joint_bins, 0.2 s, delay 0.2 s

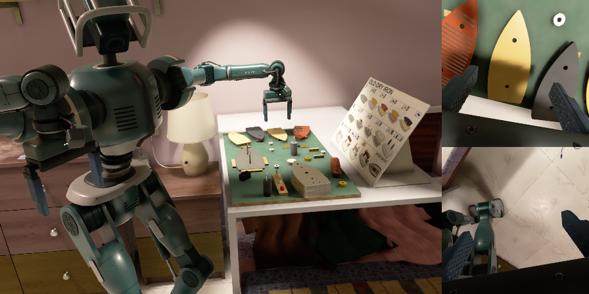R joints 10 107 11 123 -65 97 -145, 307 -370 275, 0 0 -100, 0 -100 0, 110. L joints 112 111 -107 85 -98 93 -75, 231 668 105, 0 -1 -100, -77 -64 0, 90. Torso joints 387. Base. Camera 901 -714 603, -53 76 -38, 83 56 -6

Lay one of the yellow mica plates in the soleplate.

128 128 128 128 128 128 128 255 128 127 127 126 128 127 127 209 128 128 128 128
